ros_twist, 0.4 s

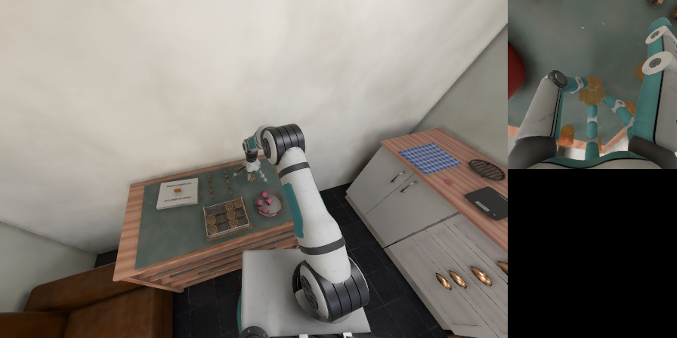R 661 178 62, 0 -1 -100, 96 -27 0, 36, tips 0 -26 145, 105 -34 136, 15 21 146, -16 22 145, -102 -33 138. Base. Camera 21 186 899, 64 -2 -77, -3 -100 0

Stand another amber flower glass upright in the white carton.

twist: {linear: {x: -0.007, y: 0.005, z: 0.119}, angular: {x: 0.00, y: 0.00, z: 0.00}}
gripper: {position: 0.022}
thumb: {thumb_x: 0.000, thumb_y: 0.000, thumb_z: 0.000}
index: {index_x: -0.020, index_y: 0.006, index_z: 0.011}
middle: {middle_x: 0.000, middle_y: 0.000, middle_z: 0.000}
ring: {ring_x: 0.000, ring_y: 0.000, ring_z: 0.000}
little: {little_x: 0.004, little_y: 0.000, little_z: 0.001}
cmd_vel: {linear: {x: 0.000, y: 0.000}, angular: {z: 0.000}}
